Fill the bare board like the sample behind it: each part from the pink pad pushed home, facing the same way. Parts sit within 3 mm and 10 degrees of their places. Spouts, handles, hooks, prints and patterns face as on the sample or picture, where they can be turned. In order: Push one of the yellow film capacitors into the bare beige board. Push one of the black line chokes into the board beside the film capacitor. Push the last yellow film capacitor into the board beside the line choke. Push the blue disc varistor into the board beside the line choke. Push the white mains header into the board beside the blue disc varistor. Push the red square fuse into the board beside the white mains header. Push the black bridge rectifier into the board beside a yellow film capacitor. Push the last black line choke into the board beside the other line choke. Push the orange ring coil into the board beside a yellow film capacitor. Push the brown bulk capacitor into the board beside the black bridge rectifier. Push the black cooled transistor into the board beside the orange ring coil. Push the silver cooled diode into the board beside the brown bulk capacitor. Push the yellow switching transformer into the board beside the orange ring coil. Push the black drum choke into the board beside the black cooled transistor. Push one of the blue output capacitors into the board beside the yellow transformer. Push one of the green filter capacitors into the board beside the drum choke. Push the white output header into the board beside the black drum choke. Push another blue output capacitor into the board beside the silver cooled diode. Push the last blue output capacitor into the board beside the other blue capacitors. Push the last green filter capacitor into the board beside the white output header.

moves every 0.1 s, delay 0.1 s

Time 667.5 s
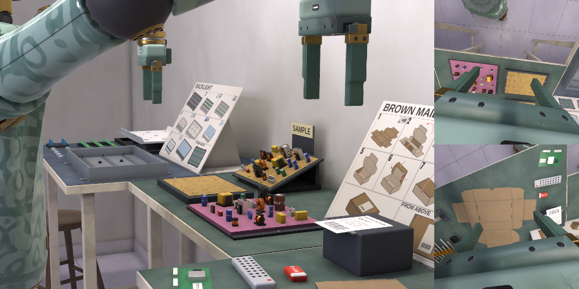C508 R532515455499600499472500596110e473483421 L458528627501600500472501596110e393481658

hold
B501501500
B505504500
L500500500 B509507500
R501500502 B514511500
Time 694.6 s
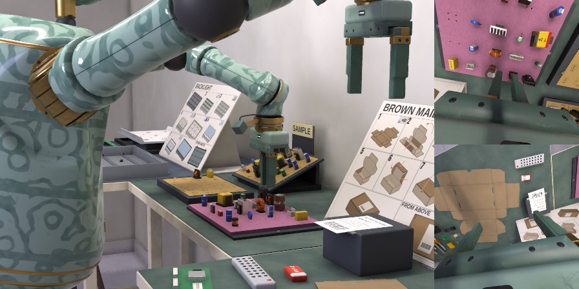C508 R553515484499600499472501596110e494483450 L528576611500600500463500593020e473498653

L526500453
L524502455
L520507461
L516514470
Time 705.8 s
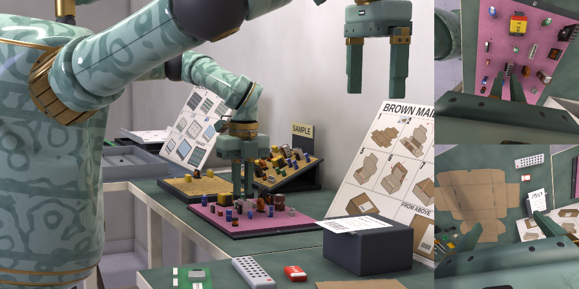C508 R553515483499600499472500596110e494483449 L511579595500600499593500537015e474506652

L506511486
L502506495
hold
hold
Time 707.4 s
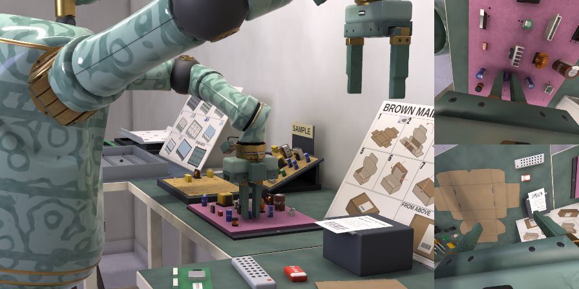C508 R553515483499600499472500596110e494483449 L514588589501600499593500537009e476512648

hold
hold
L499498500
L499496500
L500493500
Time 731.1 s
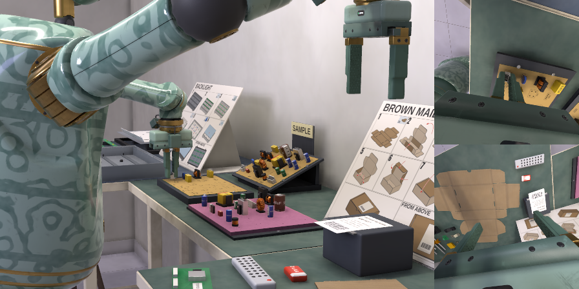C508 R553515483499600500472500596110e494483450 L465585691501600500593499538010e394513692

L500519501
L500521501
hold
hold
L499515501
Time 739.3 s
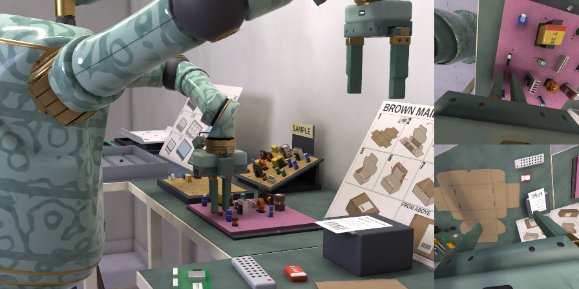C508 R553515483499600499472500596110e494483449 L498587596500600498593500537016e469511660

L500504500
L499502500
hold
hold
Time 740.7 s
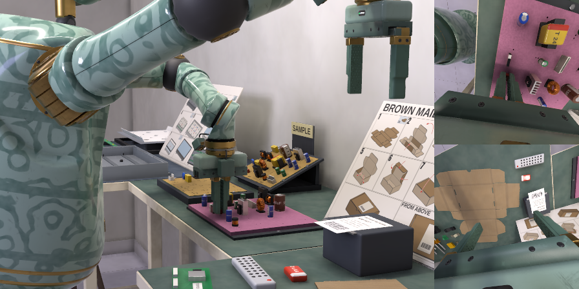C508 R553515483499600499472500596110e494483449 L498586596500600498593500537006e469510660

L499498500
hold
hold
L498494503
L497487509
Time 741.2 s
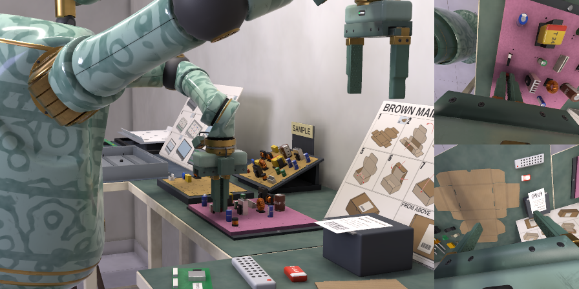C508 R553515483499600499472500596110e494483449 L497586596500600498593500537006e469510661

L493478520
L488473531
L484479542
L482489550
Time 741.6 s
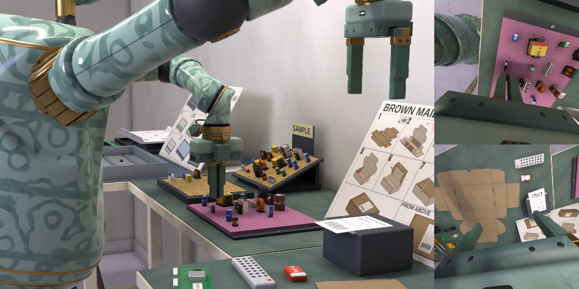C508 R553515483499600499472500596110e494483449 L494576606501600498593500537006e459504671

L481496554
L480498554
L480500553
L481500552
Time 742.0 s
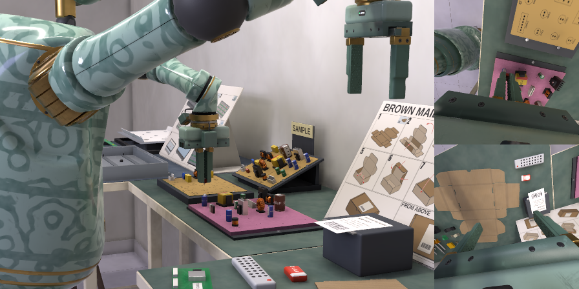C508 R553515484499600499472500596110e494483449 L487575628501600498593500537006e439505685

L481500553
L481500553
L481500553
L481501553
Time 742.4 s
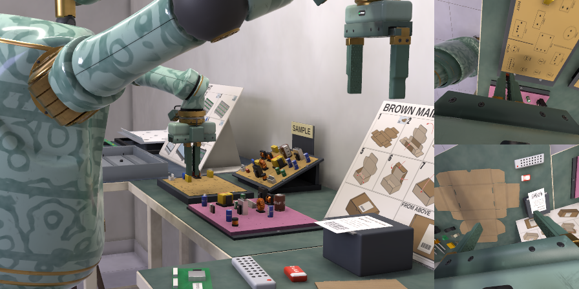C508 R553515484499600499472500596110e494483449 L479575650501600499593499537006e417508692

L481503553
L481506551
L483513548
L485519541
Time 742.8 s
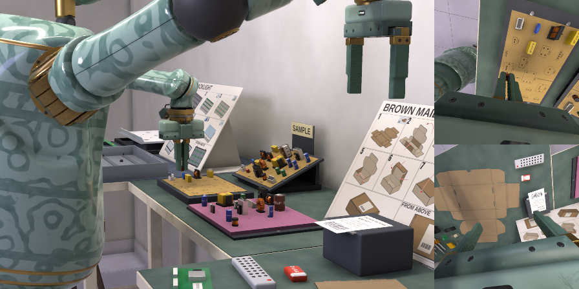C508 R553515484499600499472500596110e494483449 L472576670501600499593499537006e404511693

L489518529
L493512518
L497506508
hold
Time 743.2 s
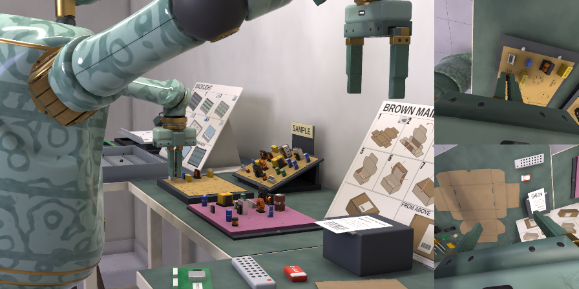C508 R553515484499600499472500596110e494483449 L468583683501600500593499537006e397512692

hold
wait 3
L500499499
hold
hold
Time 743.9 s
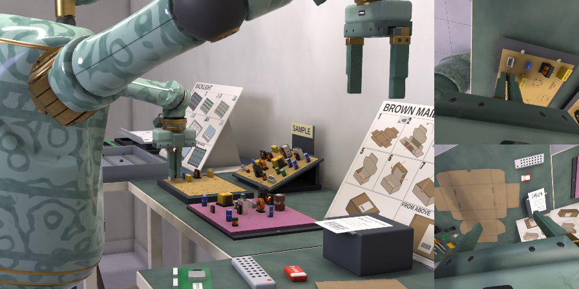C508 R553515484499600499472500596110e494483449 L468583683501600500593499537006e397512692

hold
L500501500
L500503499
L500504499
L500505500
L500505500
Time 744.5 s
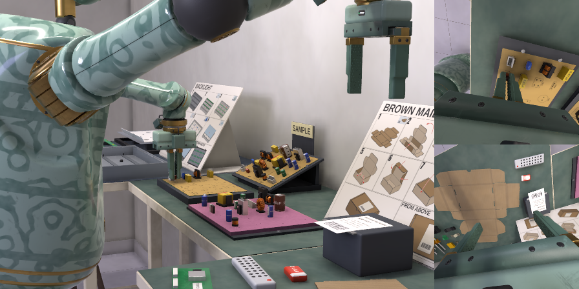C508 R553515484499600499472500596110e494483449 L468584683501600500593499537006e397513692

L500507500
L500509500
L499510500
hold
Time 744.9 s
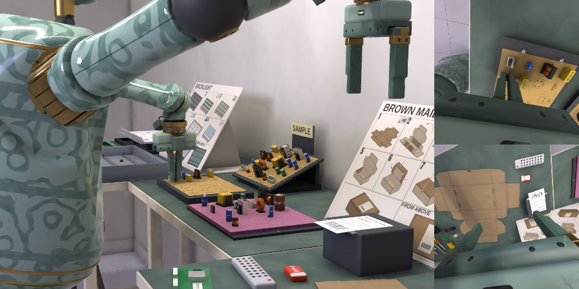C508 R553515483499600499472500596110e494483450 L468585683501600500593499537006e398513692

L499510500499500500500
hold
hold
L500513500
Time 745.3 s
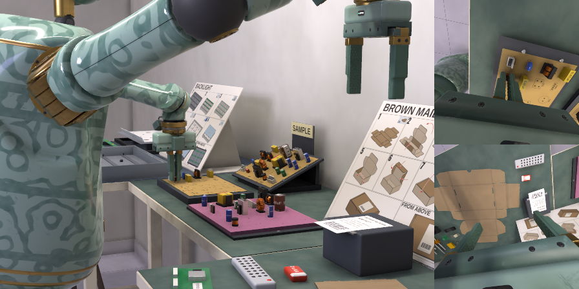C508 R553515483499600499472500596110e494483450 L468585683502600500593498537006e397513692

L500516500
L500517500
L499518500
hold
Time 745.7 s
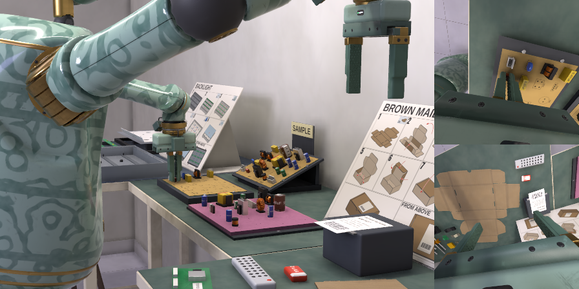C508 R553515483499600500472500596110e494483450 L468587683502600501593498537006e398513692

hold
L499511500
L500507500
L500504500
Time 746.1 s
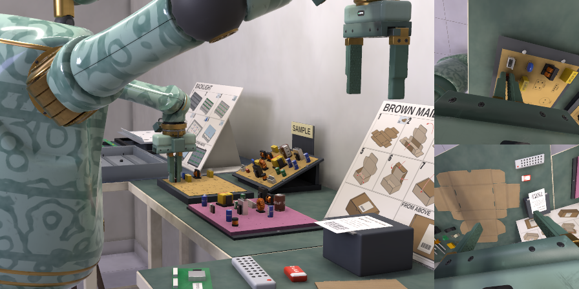C508 R553515483499600499472500596110e494483449 L468587683502600500593498537006e398513692

L500502500
L500501500
L500500500500500500510
L500500500500500500507
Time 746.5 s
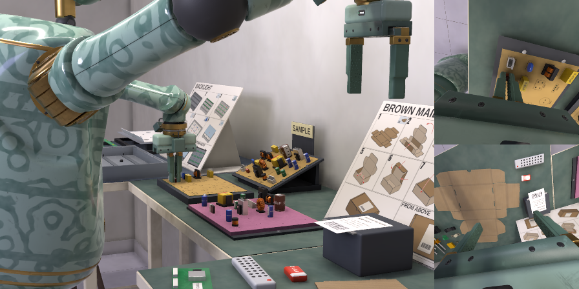C508 R553515483499600499472500596110e494483449 L468587683501600500593499537016e398513692

L500499499
L501494495
L503487489
L507479477
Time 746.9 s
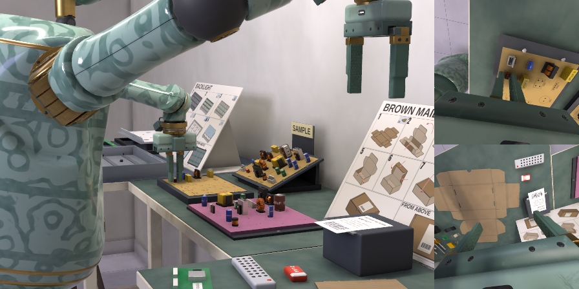C508 R553515484499600499472500596110e494483449 L468585682501600500593499537013e398513692

L511475465e515492502
L515480455e527491501
L517488450e536491500
L517496448e541493498
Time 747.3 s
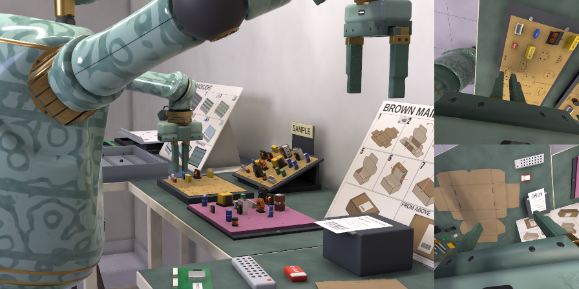C508 R553515483499600499472500596110e494483449 L474576663501600500593499537013e408509693

L517499447499499500500e545493495
L517500447
L517500447
L517500447500500500500
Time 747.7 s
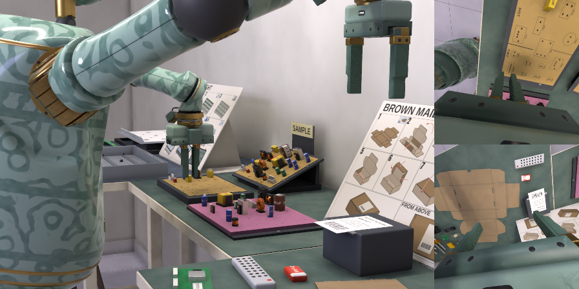C508 R553515484499600499472501596110e494483450 L481576641501600499592499538013e429507689

L517500446
L518501446
L517503448
L516509451
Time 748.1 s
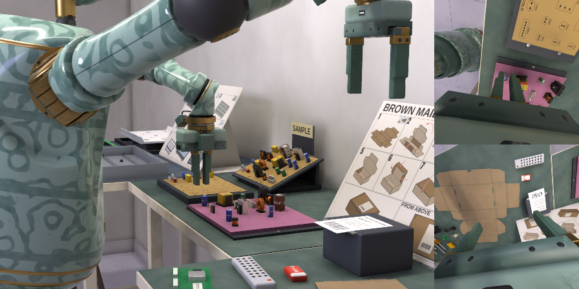C508 R553515483499600499472501596110e494483450 L488577621500600500593500538013e446505682

L514514457
L510515469
L507511482
L503506492
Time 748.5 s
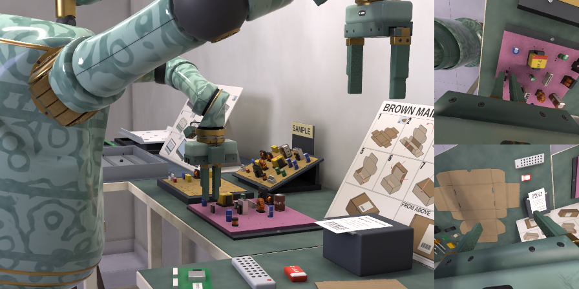C508 R553515483499600499472500596110e494483450 L493582605500600499593500538013e462507669

hold
L500500500
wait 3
L499500501
hold
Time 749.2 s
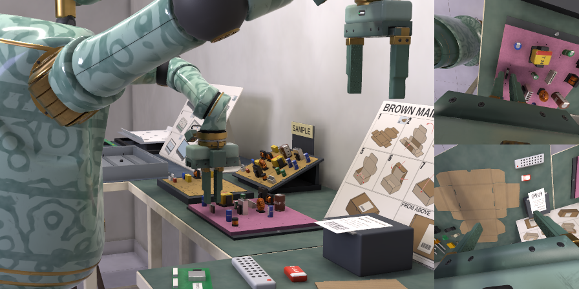C508 R553515483499600499472500596110e494483449 L493583604500600499593500538013e463508668

hold
hold
L500503500
L500507500
L499510500
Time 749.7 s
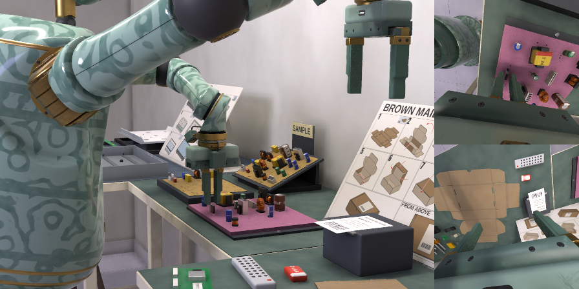C508 R553515483499600499472500596110e494483449 L493584604500600499593500538013e463509668

L499509500
L500506500
L500503500
hold
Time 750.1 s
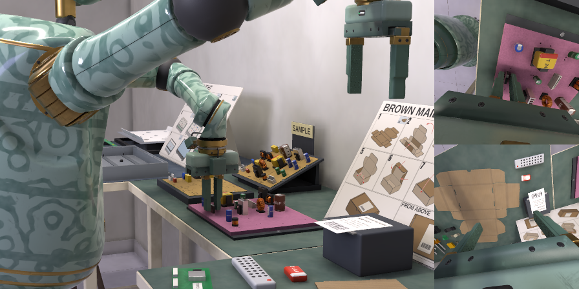C508 R553515483499600499472500596110e494483449 L493587604500600499593500538013e463511668

L499500500
L499500500500500500487
hold
hold
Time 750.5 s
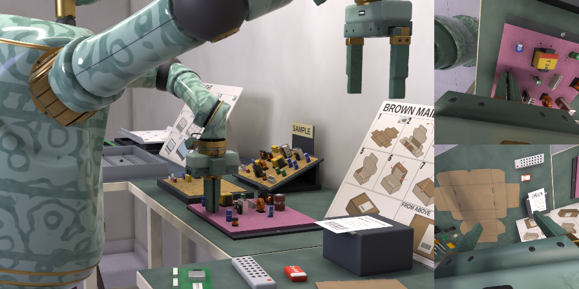C508 R553515483499600499472500596110e494483449 L493587604500600499593500538003e463511668

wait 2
L500498500
L500496500
L500494500
L500492500
L500491500
hold
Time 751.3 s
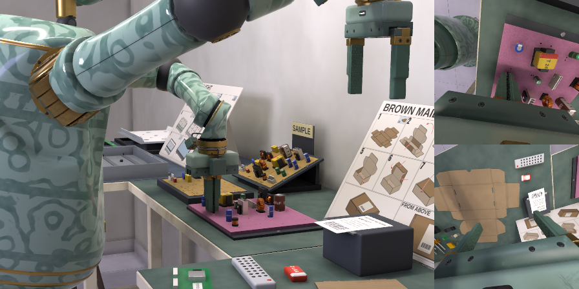C508 R553515484499600499472500596110e494483449 L493587604500600499593500538003e463511668

hold
L500489500
L500487500500500499500
L500485500
L500484500
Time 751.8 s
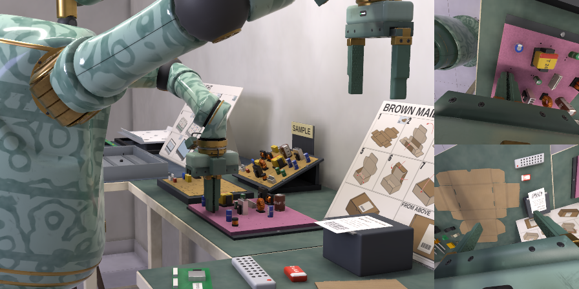C508 R554515484499600499472500596110e494483449 L493587604500600499593500538003e463511668

hold
hold
L500484500
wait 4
L500484500
hold
hold
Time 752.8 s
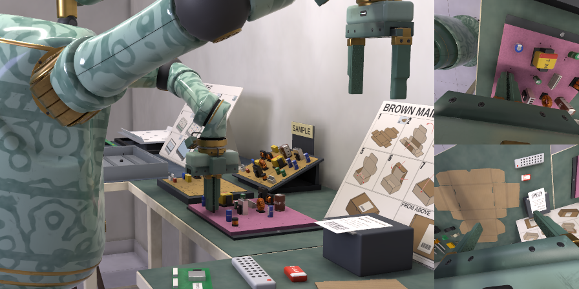C508 R554515484499600499472500596110e494483450 L493587604500600498593501538003e463511668

hold
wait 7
L500485499
hold
hold
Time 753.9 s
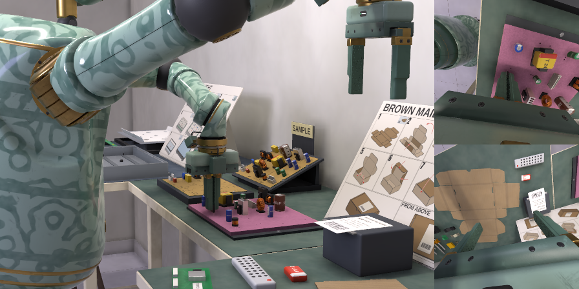C508 R554515484499600499472500596110e494483450 L493586604500600499593500538003e463510668

hold
hold
L500485500
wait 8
L500485499
hold
hold
hold
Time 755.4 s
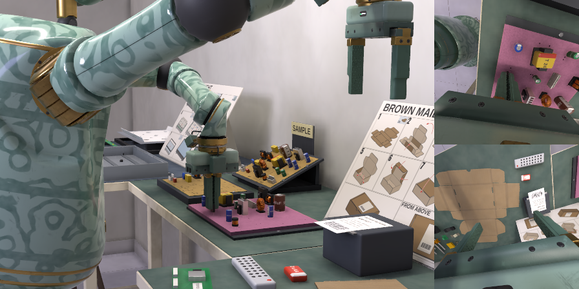C508 R554515484499600499472500596110e494483450 L493586604500600499593500538003e463510668

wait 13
L500486499
hold
hold
hold
hold
L500486499
hold
hold
L500484499
hold
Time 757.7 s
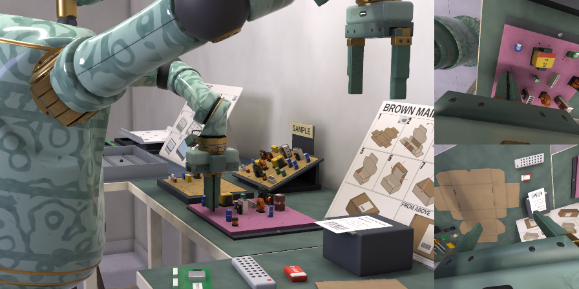C508 R554515484499600499472500596110e494483450 L493586604500600499593501538003e463510668

L500483499
L496499501
hold
hold
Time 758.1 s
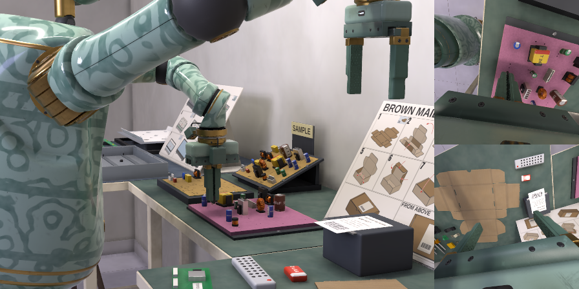C508 R553515484499600499472500596110e494483449 L494582604501600499593500538003e463507668

hold
hold
hold
hold
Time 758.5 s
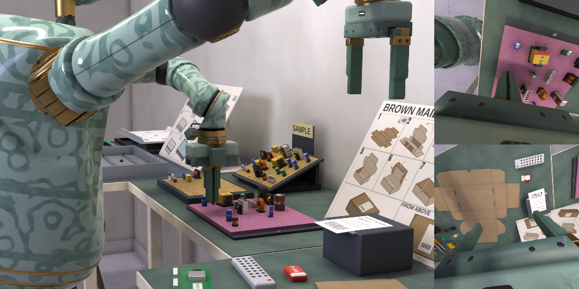C508 R553515483499600499472500596110e494483449 L493582604501600499593500538003e463507668

hold
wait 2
L500496502
L500493506
L500488517
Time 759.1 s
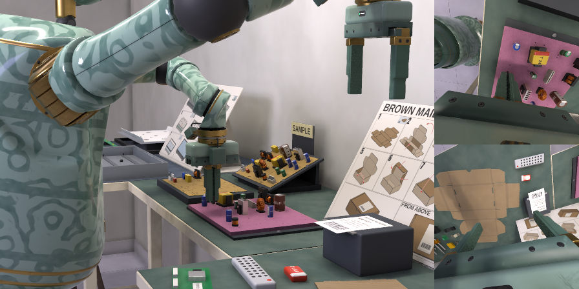C508 R553515483499600499472500596110e494483450 L493581605501600499593500538003e463507668

L499485528
L499484541
L500486550
L500491554500500501500
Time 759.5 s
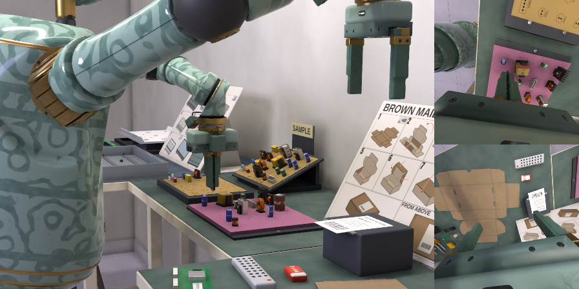C508 R553515483499600499472500596110e494483450 L494575621501600499593499538003e450504679

L500496554
L501499555
L501499554
L500499554
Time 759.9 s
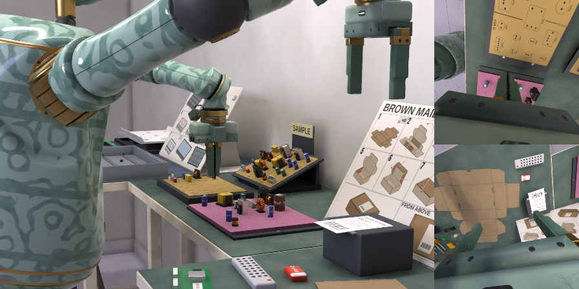C508 R553515484499600499472500596110e494483449 L494574644500600499593500538003e436506687

L500500555
L501502554
L501504554e483502505
L501508554
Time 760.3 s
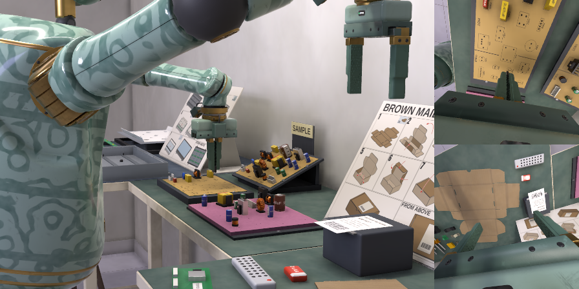C508 R553515484499600499472500596110e494483449 L495575668500600499593500538003e426508690

L501512553501500499500
L500514548
L501513542
L501510529
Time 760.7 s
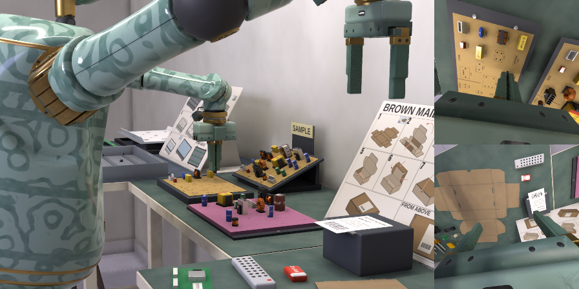C508 R553515484499600499472500596110e494483449 L495580686501600499593499538003e424511691

L500506516
L500502506
L500501501
L500500500
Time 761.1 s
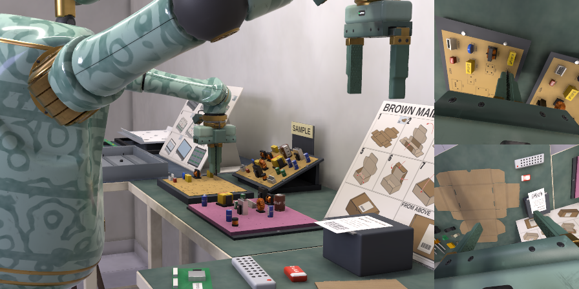C508 R553515484499600499472500596110e494483449 L495582693501600500593499538003e424512691

hold
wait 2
L500499499
L500499498
hold
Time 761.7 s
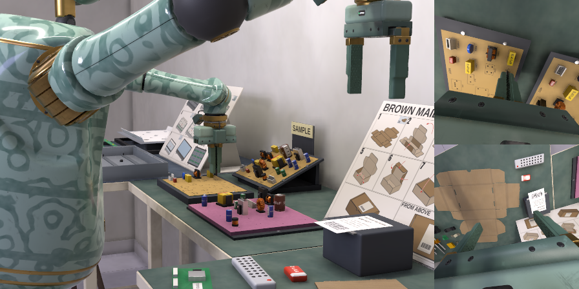C508 R553515484499600499472500596110e494483449 L495582693501600500593499538003e424512691

hold
L500499500
hold
L500501500
L499503500501500501500
L499505500502501501500
L500505500
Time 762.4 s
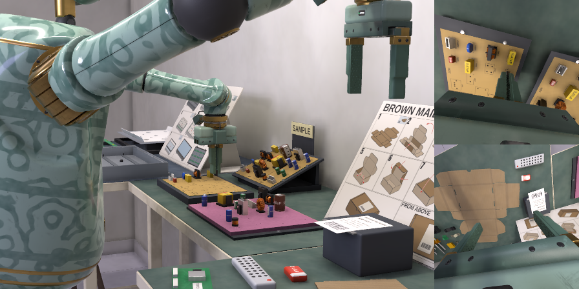C508 R553515484499600499472500596110e494483449 L495583692501600501593499538003e424512691

L500505500
L500505500
L500507500
L500509500
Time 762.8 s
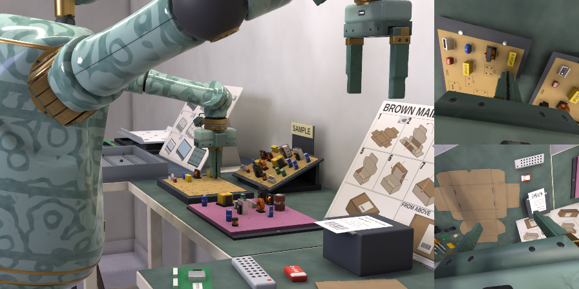C508 R553515483499600499472500596110e494483449 L495585693500600502593499537003e425513690

L500508500
hold
L500506500500500500500
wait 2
L500509500
L500510500
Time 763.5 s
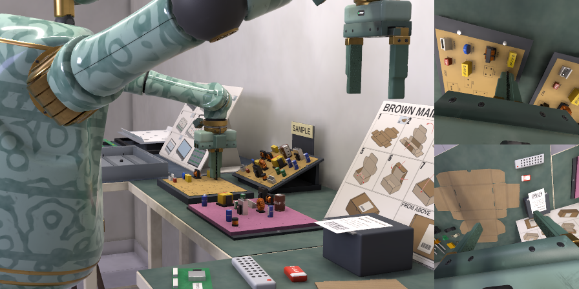C508 R553515483499600499472500596110e494483449 L495586693500600502593499537003e425514690

L500506500
L500502500
L500500500
L500500500500500500510
